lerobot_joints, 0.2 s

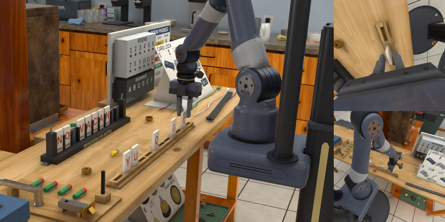R joints 27 29 114 0 36 -117, 353 -147 874, 0 0 -100, -100 0 0, 26. Torso joints 498. Base. Camera -239 1512 1389, 36 -89 -28, -92 -38 5
{"j1.pos": 26.8, "j2.pos": 29.3, "j3.pos": 114.2, "j4.pos": 0.3, "j5.pos": 36.5, "j6.pos": -117.3, "grip.pos": 23, "t1.pos": 497.7, "forward.pos": 0.0, "left.pos": 0.0, "turn_left.pos": 0.0}

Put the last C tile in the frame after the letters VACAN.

{"j1.pos": 26.8, "j2.pos": 29.3, "j3.pos": 114.1, "j4.pos": 0.3, "j5.pos": 36.6, "j6.pos": -117.2, "grip.pos": 0, "t1.pos": 497.7, "forward.pos": 0.0, "left.pos": 0.0, "turn_left.pos": 0.0}
